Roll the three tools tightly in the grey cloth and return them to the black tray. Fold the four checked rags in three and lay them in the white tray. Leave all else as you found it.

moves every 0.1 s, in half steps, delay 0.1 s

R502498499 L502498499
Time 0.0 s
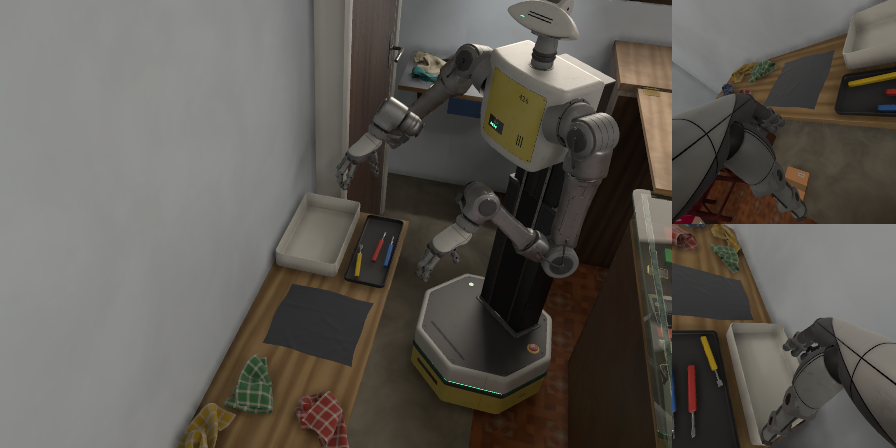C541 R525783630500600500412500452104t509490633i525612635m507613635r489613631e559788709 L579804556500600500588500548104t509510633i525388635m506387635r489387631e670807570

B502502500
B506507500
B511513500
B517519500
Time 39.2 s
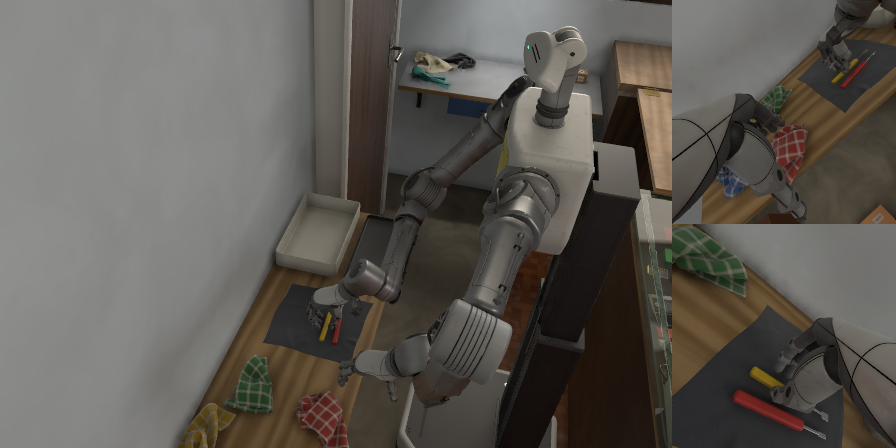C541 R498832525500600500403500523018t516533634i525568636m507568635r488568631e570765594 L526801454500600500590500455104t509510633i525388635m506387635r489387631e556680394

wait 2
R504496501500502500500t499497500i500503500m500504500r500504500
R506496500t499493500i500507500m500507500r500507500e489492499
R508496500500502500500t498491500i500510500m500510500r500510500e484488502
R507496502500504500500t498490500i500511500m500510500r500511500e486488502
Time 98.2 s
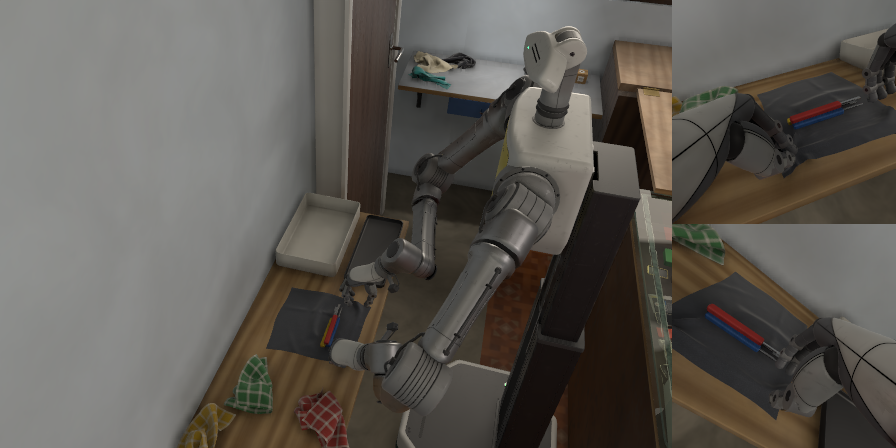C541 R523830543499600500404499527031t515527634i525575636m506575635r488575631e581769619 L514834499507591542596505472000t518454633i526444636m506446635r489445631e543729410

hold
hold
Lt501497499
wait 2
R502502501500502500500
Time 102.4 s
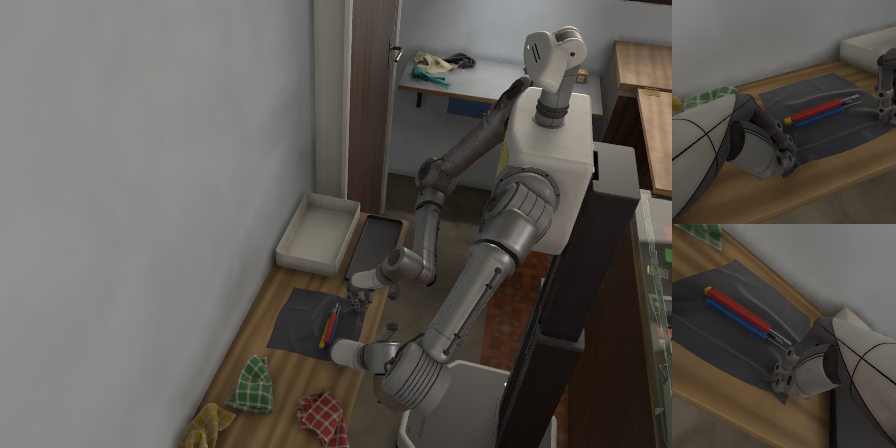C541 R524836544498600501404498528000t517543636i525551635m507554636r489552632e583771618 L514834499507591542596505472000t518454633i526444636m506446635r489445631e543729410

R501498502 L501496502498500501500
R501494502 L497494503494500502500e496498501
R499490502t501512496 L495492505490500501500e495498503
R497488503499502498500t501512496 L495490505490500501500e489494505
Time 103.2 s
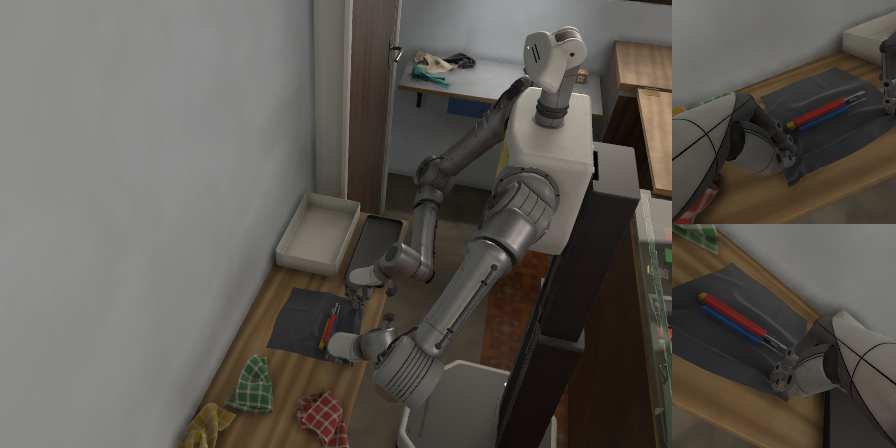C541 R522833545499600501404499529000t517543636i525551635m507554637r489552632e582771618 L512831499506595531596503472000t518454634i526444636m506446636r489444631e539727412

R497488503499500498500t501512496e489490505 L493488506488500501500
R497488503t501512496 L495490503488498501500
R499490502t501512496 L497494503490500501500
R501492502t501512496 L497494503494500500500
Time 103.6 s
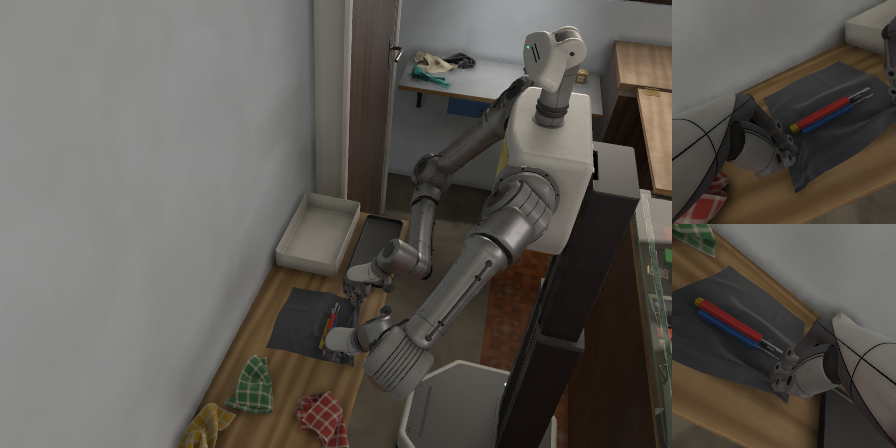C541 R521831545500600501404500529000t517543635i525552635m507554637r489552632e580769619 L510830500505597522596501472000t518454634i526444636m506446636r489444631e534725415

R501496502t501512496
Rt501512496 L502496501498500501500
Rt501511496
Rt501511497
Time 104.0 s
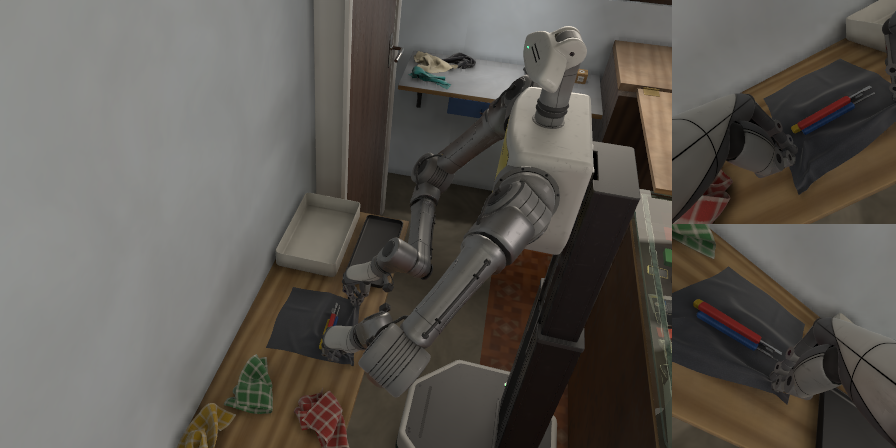C541 R521830545500600501404500529000t517544635i526552635m507554637r489552632e580769619 L509829500506598520596500472000t518454634i526444636m506446636r489444631e533724416

hold
Rt501512497
Rt501512496 Lt500498499i499502499
Rt501511496 L503498503498500501500t499506500i500495500m501493500r500493501
Rt501511496 L505500505497500503500t497518500i501485500m501485500r500485500
Rt501511496 L506500507495500503500t496523500i500479501m500482500r500483500
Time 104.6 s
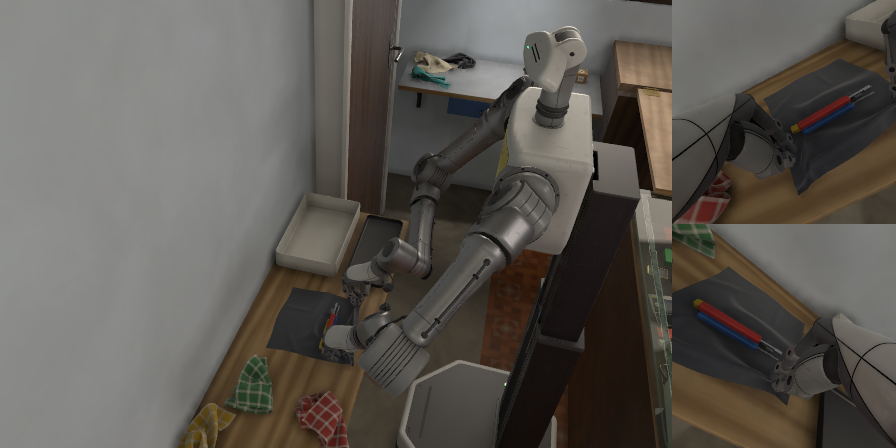C541 R521830545500600501404500529000t517544635i526552635m507554636r489552632e580769619 L509829500505598519596500472000t517457634i526441636m506442635r489440632e532724416

Rt501511497 L508500506492500502500i499483500m500485500r500489499
L508500506492500502500i499492499m500490500r500491500
Rt501512497 L508502506493500504500m500495500
R502498501t501511496 L506502507495500503500
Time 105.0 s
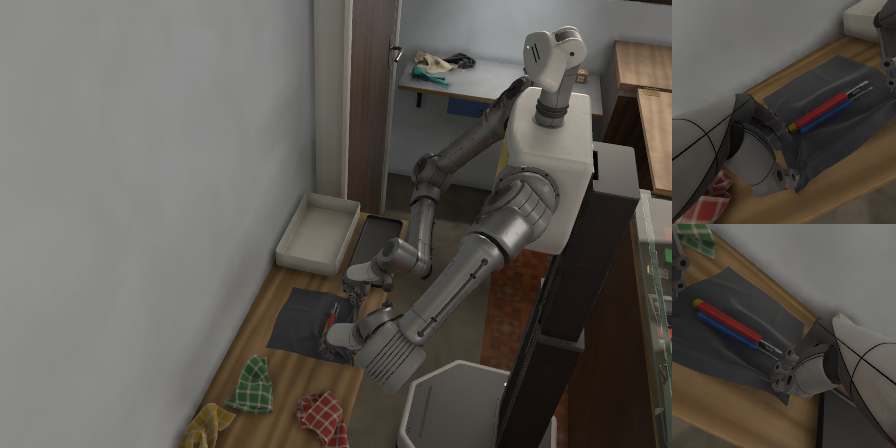C541 R521830546500600501404500529000t517544636i526552635m507554636r489552632e580769619 L510830501503599514596501472038t514477633i525422636m507423635r489424631e531725418

Rt501511496 L506502507495500503500t500500501
Rt501511496 L505502505t500499501i500501500
Rt501512497 L505504505
Rt501512497 L505506503498500501500
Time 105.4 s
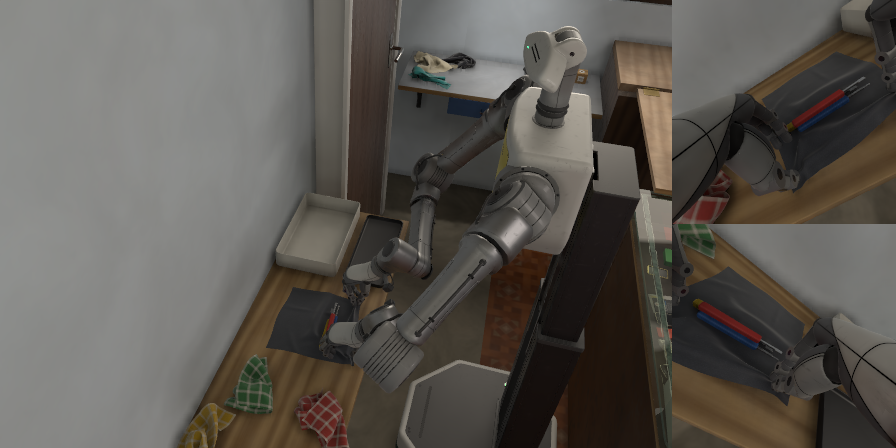C541 R521830546500600501404500529000t517544635i526552635m507554636r489552632e580769619 L511831502501599511596502472039t514477634i525422635m506422635r489422632e530727420

Rt501512497 L502508501
Rt501511496 L504510501
Rt501511496 L505512503e494506510
Rt501511496 L505512503e494506510
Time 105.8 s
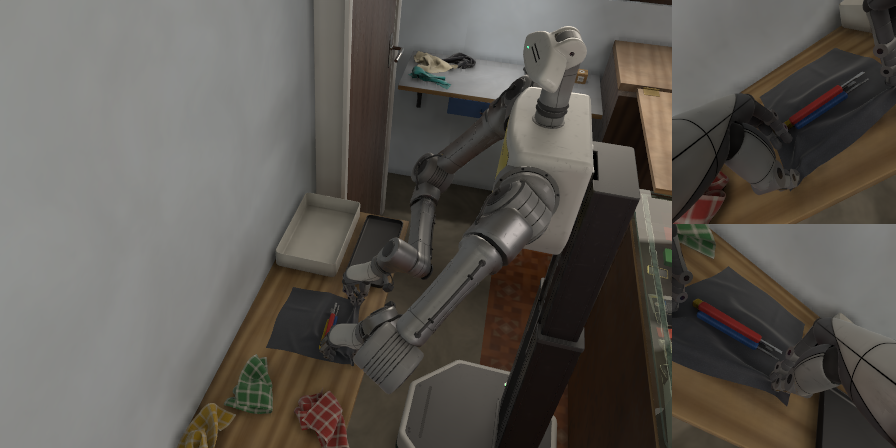C541 R521830546500600501404500529000t517544636i526552635m507554637r489552632e580769619 L512833502501599510596502472038t514477634i525423635m506422635r489422632e531729421

Rt501511497 L502512501
Rt501511497 L502508501
L502504501
Rt501511496 L502502501
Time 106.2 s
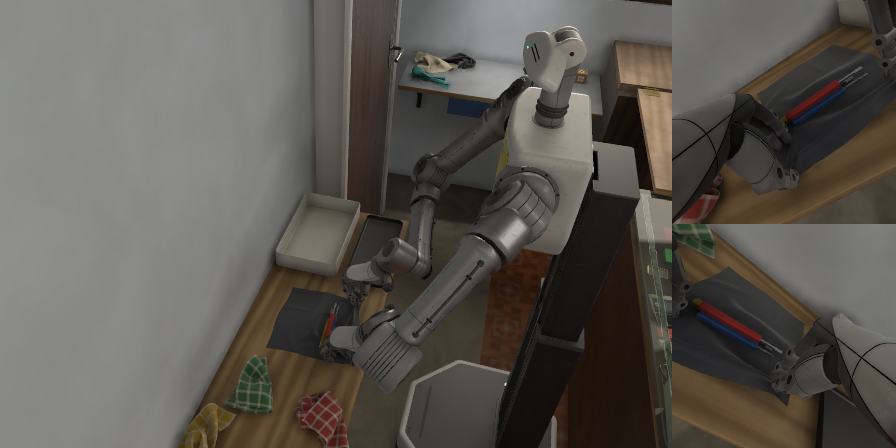C541 R521830546500600501404500529000t517544636i526552635m507554636r489552632e580769619 L512836502501599510596502472038t514477634i525423635m506422635r489422632e530730422

Rt501511496
Rt501511496
Rt501511497
Lt500498500i500502500m500501500r500502500
Rt501512497 Lt501494500i500505500m500505500r500506500
Rt501511496 Li500505500
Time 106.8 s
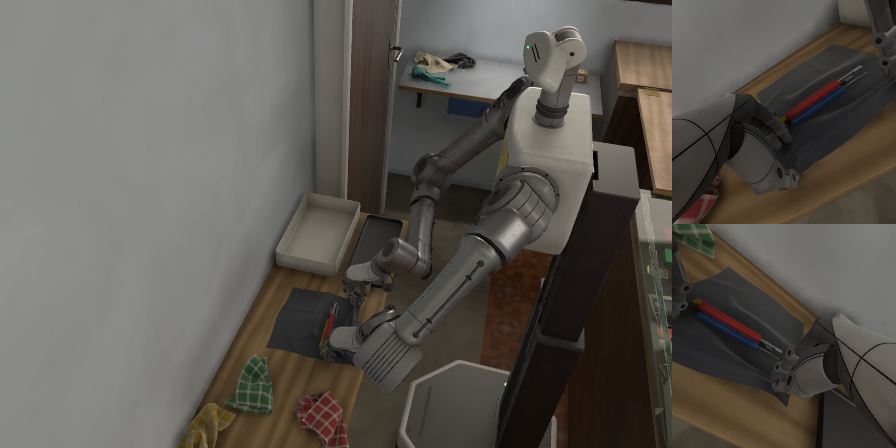C541 R521830546500600501404500529000t517544636i526552635m507554636r489552632e580769619 L512836502501599510596502472037t514476634i525423635m506422635r489423632e530731423

Rt501511496 Lt501495500i500505500m500505500r500506500
Rt501511496 Lt501495500i500505500m500505500r500506500
Rt501511497 Li500505500m500505500r500506500
Lt501496500i500506500m500505500r500506500
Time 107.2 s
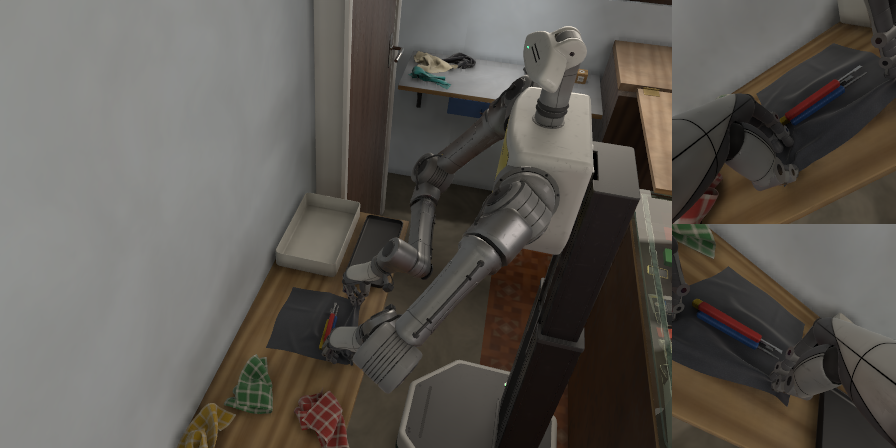C541 R521830546500600501404500529000t517544635i526552635m507554636r489552632e580769619 L512836502501599510596502472024t515469634i525430636m506429635r489431632e530731423

Rt501512497 Lt501495500i500506500m500505500r500506500
Rt501511496 Lt501495500i500506500m500505500r500506500
Rt501511496 Lt501495500i500506500m500505500r500506500
Rt501511496 Lt501495500i500506500m500505500r500506500
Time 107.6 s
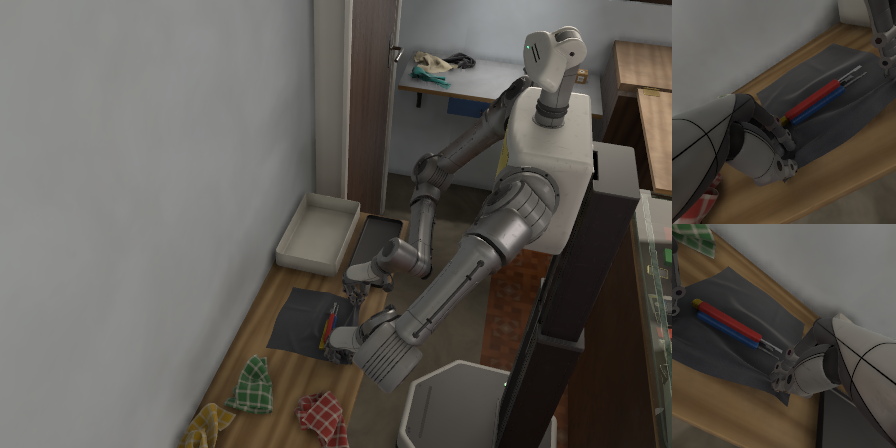C541 R521830546500600501404500529000t517544636i526552635m507554637r489552632e580769619 L512836502501599510596502472011t516463634i525437636m506436636r489438632e530731423

Rt501511497 Lt501495500i499506500m500505500r500506499
Lt501495500i499506499m500505500r500506499
Rt501512497 Lt501495500i500507499m500506500r500505500
Rt501511496 Lt501495500m500506500
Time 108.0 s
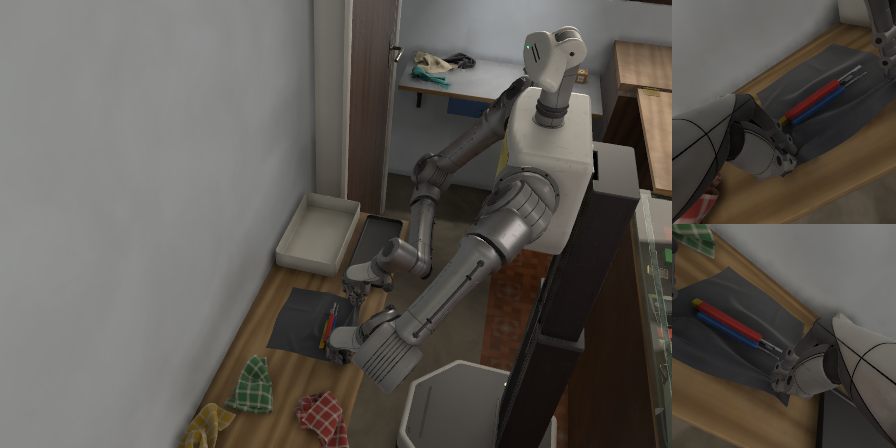C541 R521830546500600501404500529000t517544636i526552635m507554636r489552632e580769619 L512836502501599510596502472000t517458635i525444636m506442636r489446631e530731423

Rt501511496 Lt501494500m500506500r500501500
Rt501511496 Li499501500m500501499
Rt501511497 Lt501491497i498504498m500502498
Lt501489496i498507498m500504498
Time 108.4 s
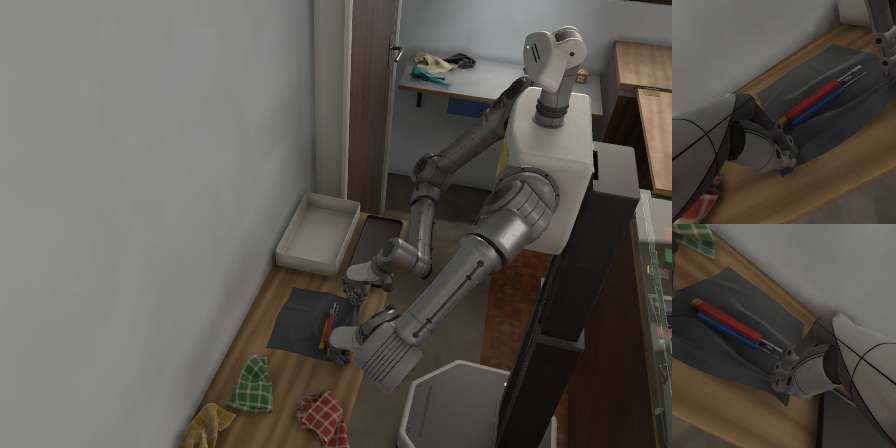C541 R521830546500600501404500529000t517544635i526552635m507554636r489552632e580769619 L512836502501599510596502472000t517456636i526445636m506447636r489449631e530731423

Rt501512497 Lt501490496
Rt501511496 Lt501490497i498507498
Rt501511496 Lt501490497
Rt501511496 Lt501490497
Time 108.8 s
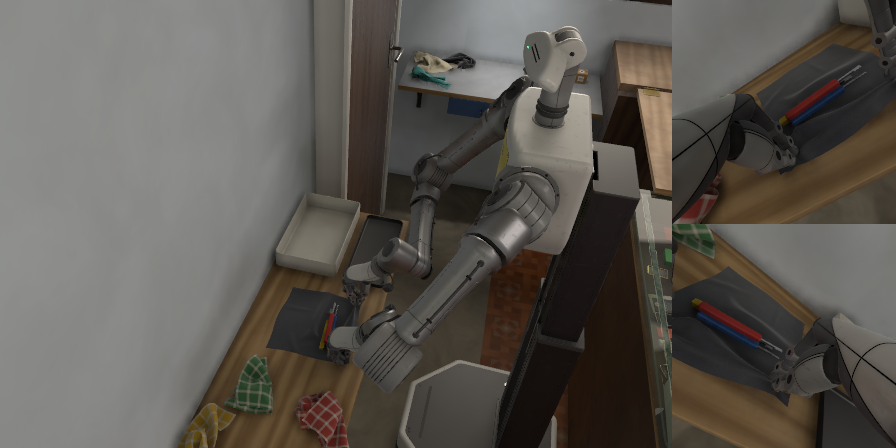C541 R521830546500600501404500529000t517544635i526552635m507554636r489552632e580769619 L512836502501599510596502472000t518455635i526446636m507448636r489449631e530731423

Rt501511497 Lt501489497
L501496502t501489497
Rt501512497 L498490501t501489497
Rt501511496 L496486501499500498500i498506498
Rt501511496 L494482502t501489496
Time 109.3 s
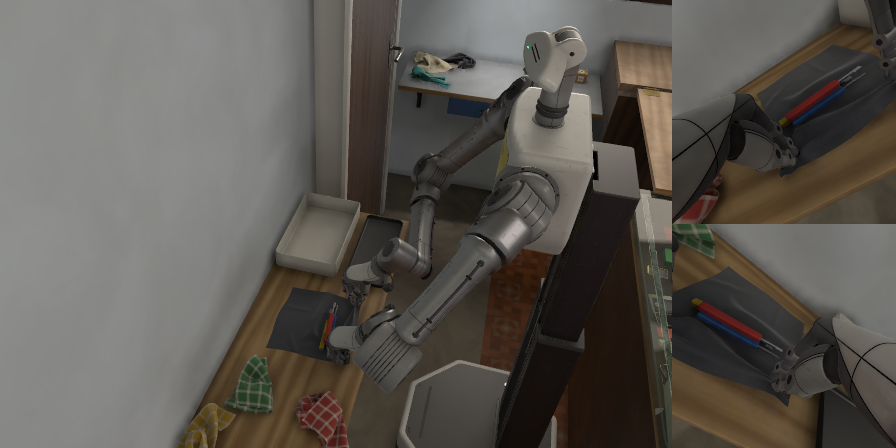C541 R521830546500600501404500529000t517544636i526552635m507554637r489552632e580769619 L511836502501599510596502472000t517455636i526447635m507448636r489449631e530730422

Rt501511496 L492480502t501489496
Rt501511497 L490480503t501489496
L492482502t501489497
Rt501512497 L494486502499500498500t501489497
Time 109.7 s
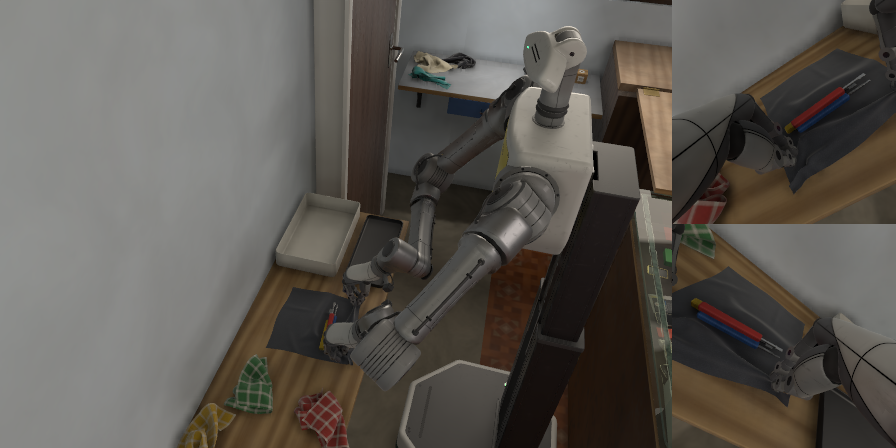C541 R521830546500600501404500529000t517544635i526552635m507554636r489552632e580769619 L509832502502599510596501472000t517455635i526447635m507448636r489449631e529727422

Rt501511496 L499490502t500499499i499499500m500497499r500496500
Rt501511496 Li500498500
Rt501511496 Lm500498500
Rt501511497
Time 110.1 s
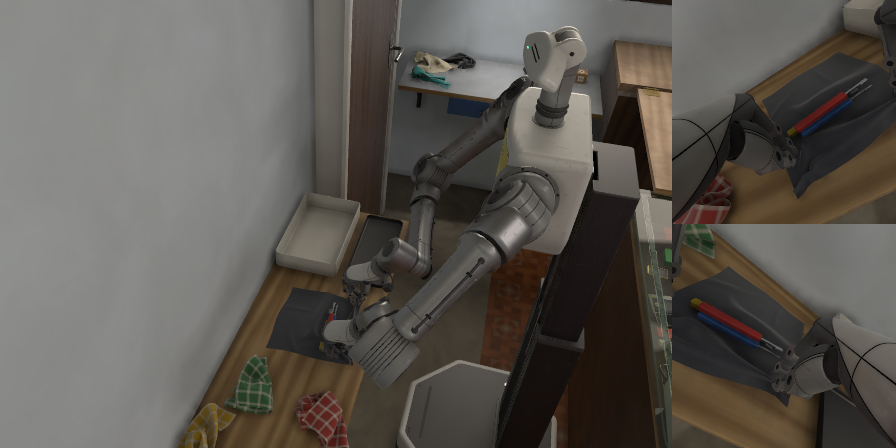C541 R521830546500600501404500529000t517544635i526552635m507554636r489552632e580769619 L508830502503599510596500472000t517457635i525447635m507446635r489446631e528725421

Lt501496499m500501500
Rt501512497 Lt501496499i500498500m500501500
Rt501511496 L504498499498500501500t500501499i501491502m500496500r500495501
Rt501511496 L506500500497500503500t498511500i501484502m500485501r500487501
Rt501511496 L506500500495500503500t497519499i502478500m500481500r500484500
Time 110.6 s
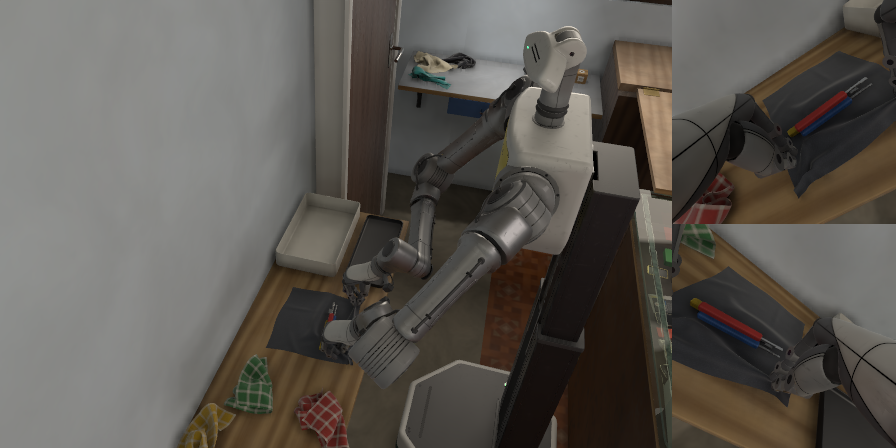C541 R521830546500600501404500529000t517544635i526552635m507554636r489552632e580769619 L509830502503600509596500472000t517458635i525444636m507443635r489442632e528725421

Rt501511497 L508500500493500504500t497517499i500481498r500483499
L509500502493500504500m500490499r500490499
Rt501512497 L511500501493500504500t500503500i499496500r500494500
Rt501511496 L508500500493500504500e492504510
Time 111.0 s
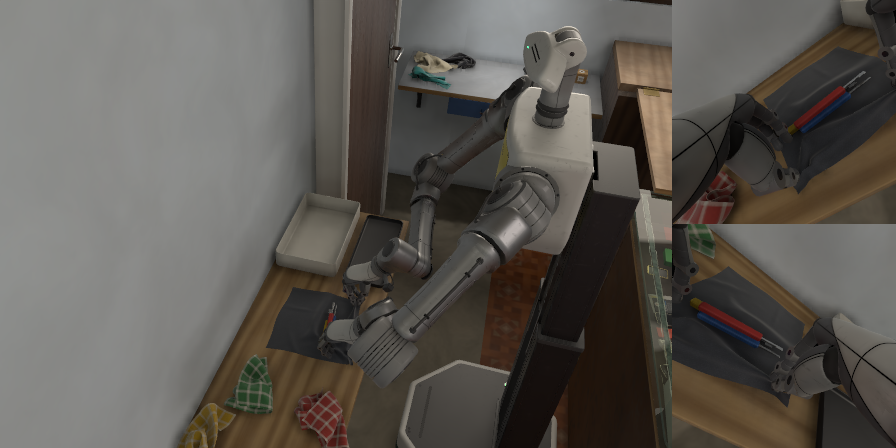C541 R521830546500600501404500529000t517544636i526552635m507554636r489552632e580769619 L510831502499600504596502472038t514476634i525422635m507423635r489423631e528727423

Rt501511496 L508502500495500503500e492502510
Rt501511496 L508502500497502503500
Rt501512497 L506504500
Rt501512497 L504506501498500501500
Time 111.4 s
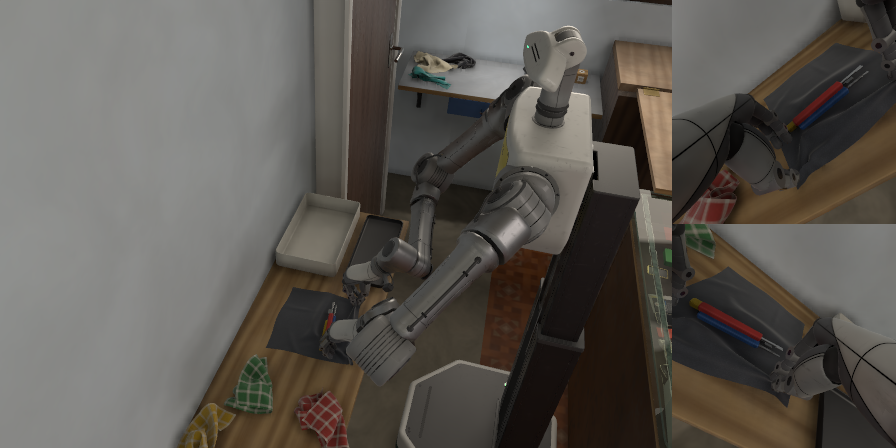C541 R521830546500600501404500529000t517544635i526552635m507554636r489552632e580769619 L511831501497600501596503471038t514476634i525422636m507422635r489422631e527728424

Rt501512497 L504506501
Rt501511496 L504510501
Rt501511496 L504512501
Rt501511496 L502514501
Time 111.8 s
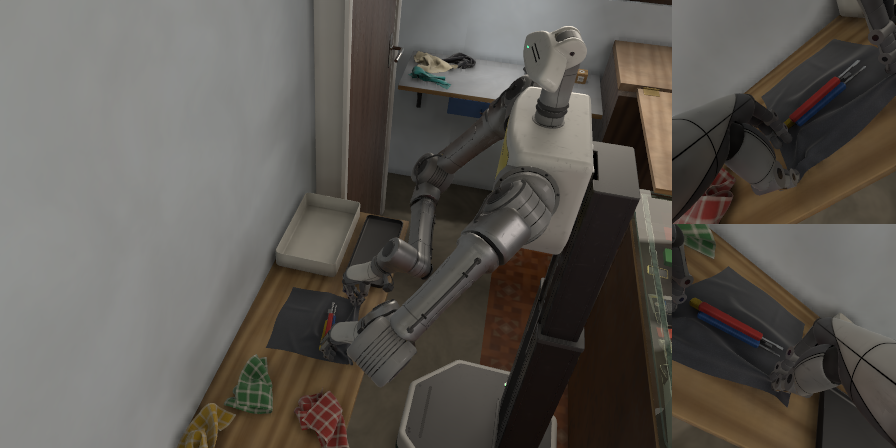C541 R521830546500600501404500529000t517544636i526552635m507554637r489552632e580769619 L511834501498600501596503471038t514476634i525422636m507422635r489422632e528730425

Rt501511497 L502514501
L504510501
L504506499
Rt501511496 L502504501
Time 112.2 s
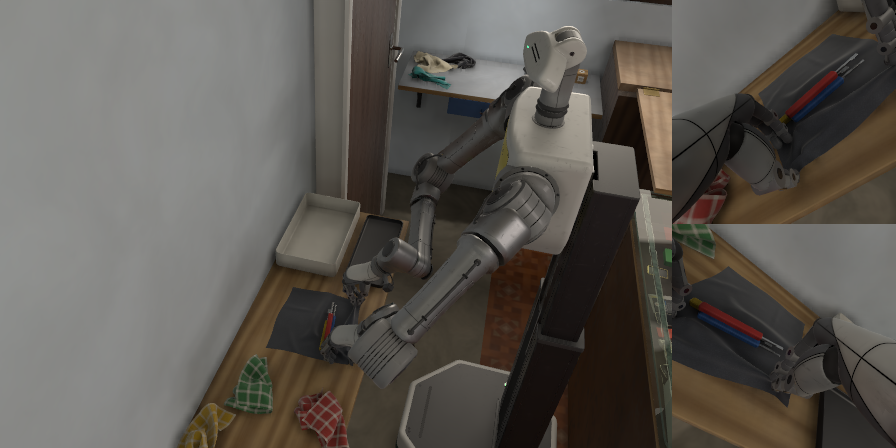C541 R521830546500600501404500529000t517544636i526552635m507554637r489552632e580769619 L512837501497600501596503471038t514476634i525422636m507422635r489422632e528732426

Rt501511496
Rt501511496
Rt501511497
Lt500497500i500503500r500502500
Rt501512497 Lt501494500i500506500m500504501r500505500
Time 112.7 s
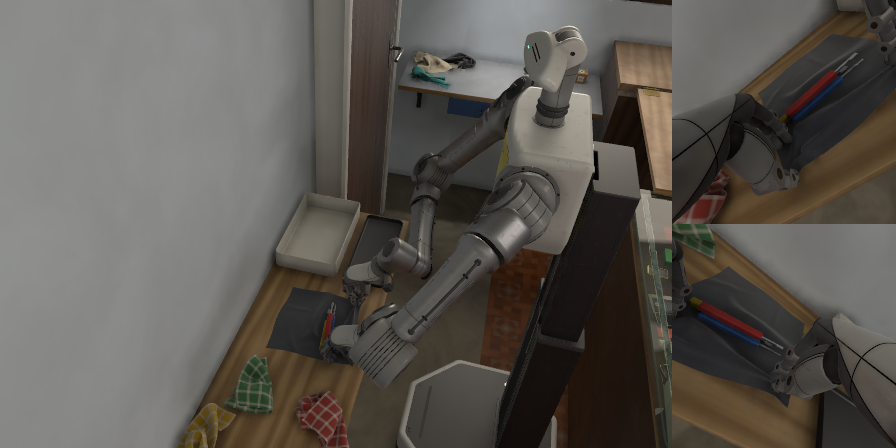C541 R521830546500600501404500529000t517544635i526552635m507554636r489552632e580769619 L512837501498600500596502471038t514476634i525423636m507422635r489422632e528732426

Rt501511496 Li500506500r500505500
Rt501511496 Lt501494500i500507500m500505500r500505500
Rt501511496 Lt501494500i500506500m500506500r500505500
Rt501512497 Lt501493500i500507500m500506500r500505500
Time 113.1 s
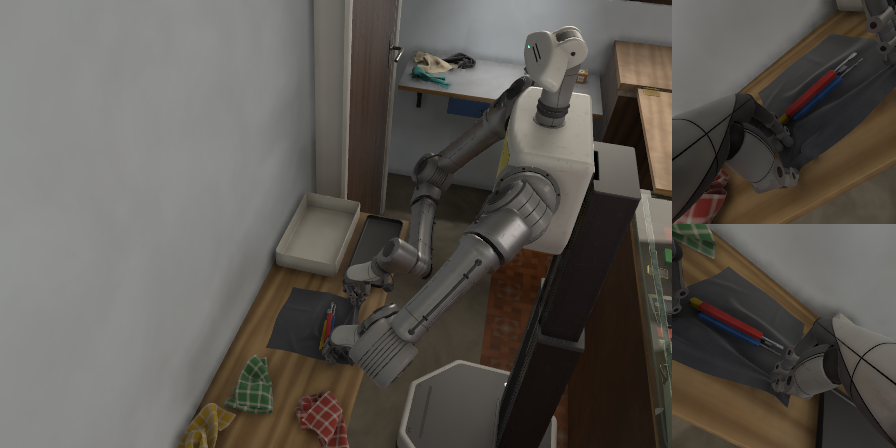C541 R521830545500600501404500529000t517544635i526552635m507554636r489552632e580769619 L512837501498600500596502471030t514475635i525431636m507427636r489428632e528732426

Rt501512497 Lt501492500i500507500m500506500r500506500
Rt501512497 Lt502491499i500507499m500506499r500506500
Rt501511496 Lt502489499i500507500m500506500r500506500
Rt501511496 Lt502489499i500506500m500505500r500506500
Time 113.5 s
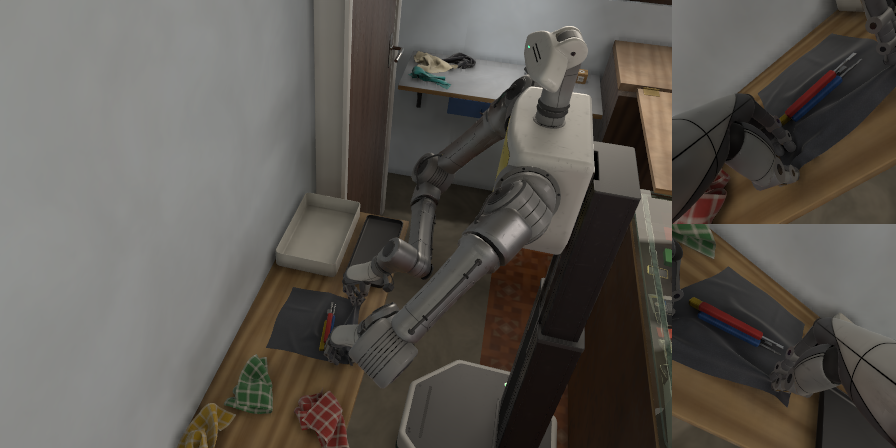C541 R521830546500600501404500529000t517544636i526552635m507554637r489552632e580769619 L512837501498600500596502471018t515472635i525439636m507435635r489436632e528732426

Rt501511496 Li500506500m500505500r500506500
Rt501511497 Lt501491500i499507499m500506500r500506500
Lt502491499m500505500r500506500
L500504500t502490499m500506500r500506500
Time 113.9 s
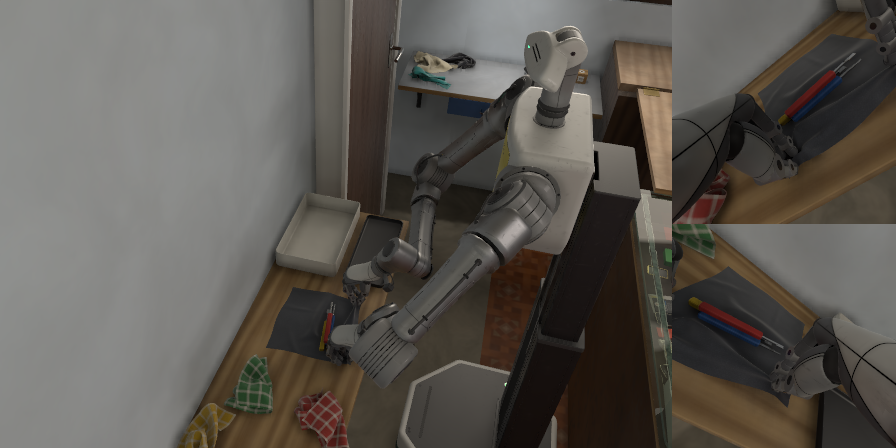C541 R521830546500600501404500529000t517544636i526552635m507554636r489552632e580769619 L512836501498600501596502471005t516466636i525447635m507442636r489443632e528732426

Rt501511496 Lt502489499m500506500
Rt501511496
Rt501511496 Lt502489499
Rt501511497 Lt502490498i500501500m499502499
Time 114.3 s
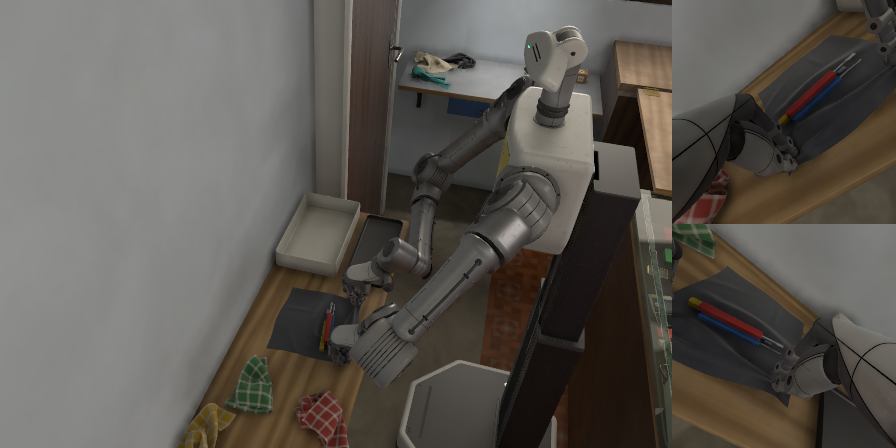C541 R521830546500600501404500529000t517544635i526552635m507554636r489552632e580769619 L512836501498600501596502471000t516461636i525447635m507448636r489448632e528732426

Rt501512497 Lt502486496i499504499m499503499
Rt501512497 Lt502483495i498506498m499504498
Rt501511496 Lt502484495
Rt501511496 Lt502484495m500503498
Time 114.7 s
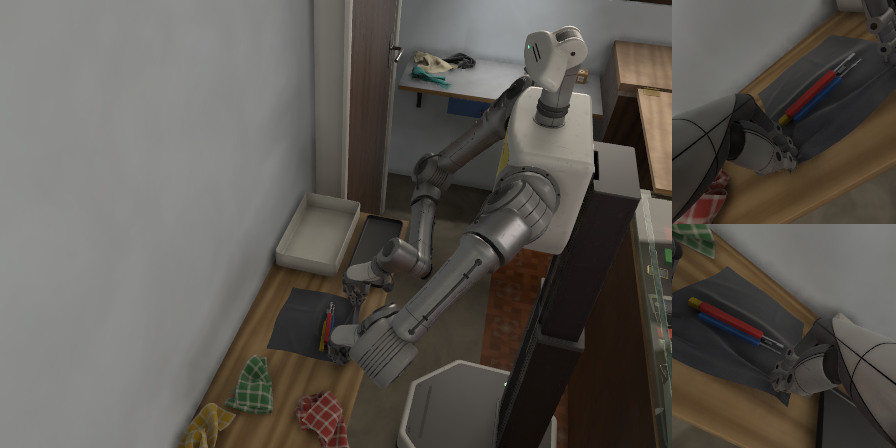C541 R521830546500600501404500529000t517544636i526552635m507554637r489552632e580769619 L512836501498600501596502471000t517459636i525447635m506449636r489448632e528732426

Rt501511496 Lt502484495
Rt501511497 Lt502484495
Lt502484495
Lt502484495
Rt501511496 L498498501t502484495
Rt501511496 L496492501502500499500t502484495
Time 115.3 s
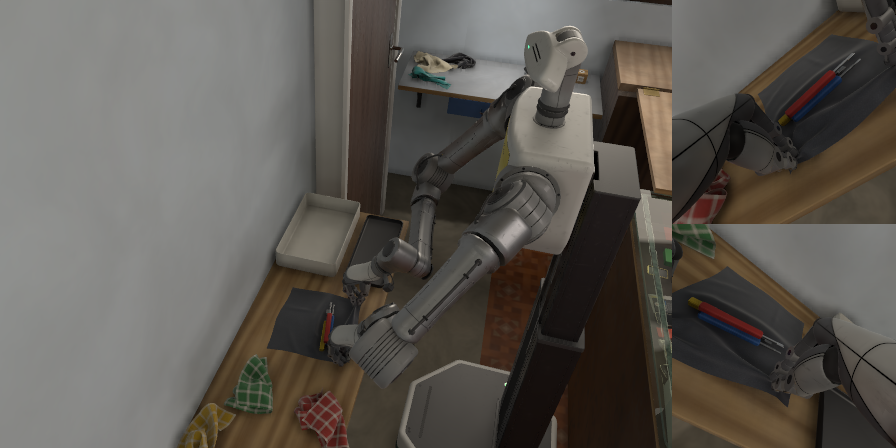C541 R521830546500600501404500529000t517544636i526552635m507554637r489552632e580769619 L512837501498600501596502471000t517459636i525447635m506449635r489448632e528732426

Rt501511496 L492486502506500498500t502485495
Rt501512497 L492480502505500497500t502485495e492478494
Rt501512497 L492476502505500497500t502486495e490476494
Rt501512497 L492478502505500497500t501487496
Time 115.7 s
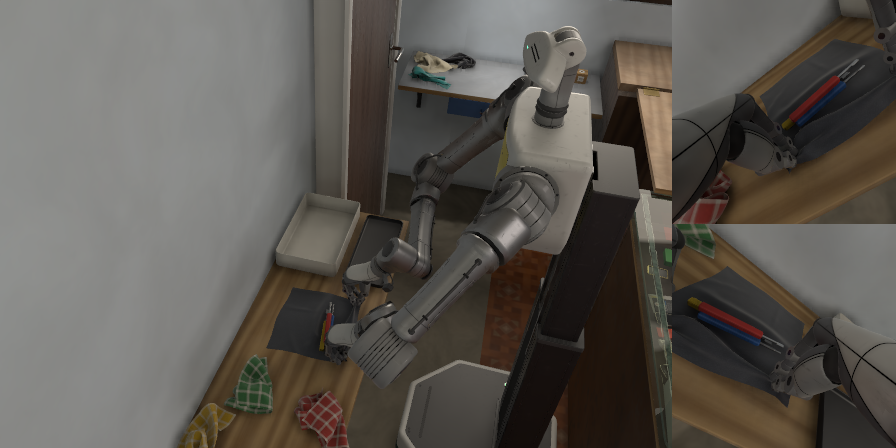C541 R521830546500600501404500529000t517544635i526552635m507554636r489552632e580769619 L510834501499600503596501471000t517456635i525445636m506450635r489448632e528729424

Rt501511496 L494482502t501488496
Rt501511496 L496486501501500498500t501488496
Rt501511496 L498492501t501487496
Rt501511497 Lt501487496
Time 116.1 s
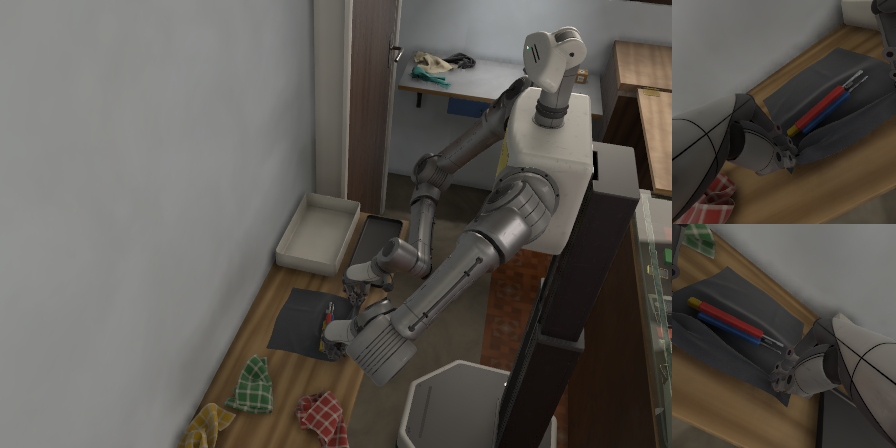C541 R521830546500600501404500529000t517544635i526552635m507554636r489552632e580769619 L508830502502600506596500471000t517456635i525445636m506450635r489448632e527725423

L502498501t501488496
Lt501488496
Rt501511496 Lt501489497
Rt501511496 Lt501489496
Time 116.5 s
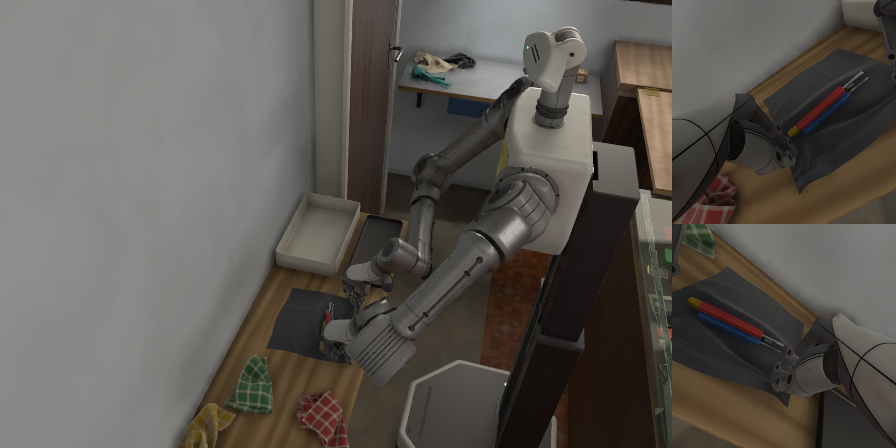C541 R521830546500600501404500529000t517544636i526552635m507554637r489552632e580769619 L508830501502600506596500471000t518455635i525446636m506449635r489448632e527725423

Rt501511496 Lt501488496
Rt501511497 Lt500499499i500499500m500496500r500496500
hold
Rt501512497
Rt501511496 Lt501495499i500500499
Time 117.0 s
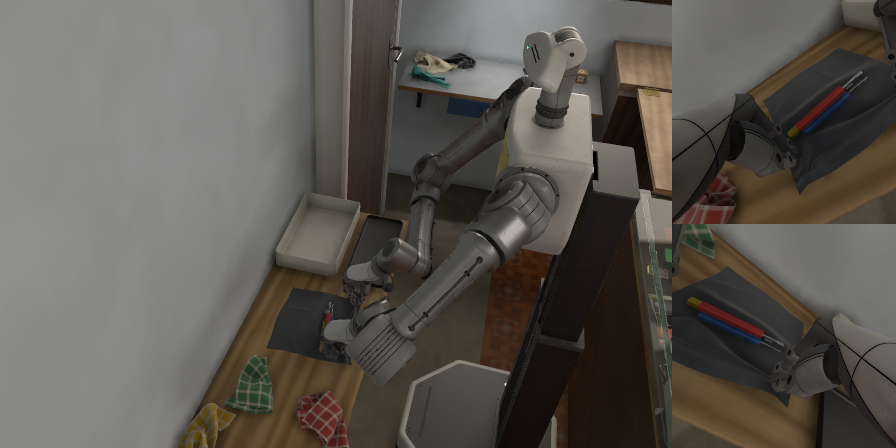C541 R521830546500600501404500529000t517544636i526552635m507554636r489552632e580769619 L508830502502600506596500471000t517457635i524447635m506446635r489445632e527725423

Rt501511496
Rt501511496
Rt501511497 Lt501496499i500499500
hold
Rt501512497 Lt501497499i501498500
Rt501511496
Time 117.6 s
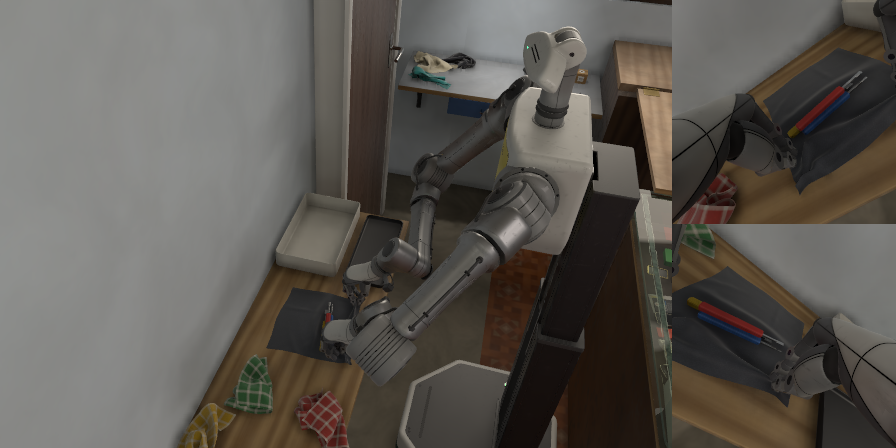C541 R521830546500600501404500529000t517544636i526552635m507554636r489552632e580769619 L508830502502600506596500471000t517457635i524447635m506445635r489444632e527725423

Rt501511496
Rt501511496
Rt501511497
Rt501512497
Rt501512497
Rt501511496
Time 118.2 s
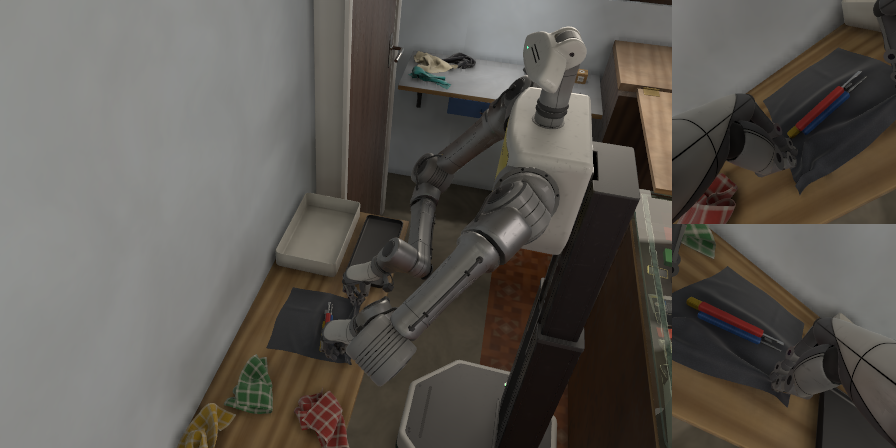C541 R521830546500600501404500529000t517544636i526552635m507554636r489552632e580769619 L508830502502600506596500471000t517457635i525447635m506445635r489444632e527725423

Rt501511496
Rt501511496
Rt501511497 Lt501497499
Lt500500499i501495501m500498500r500498500
L502498501499500502500t499508500i502487502m500489501r500490500
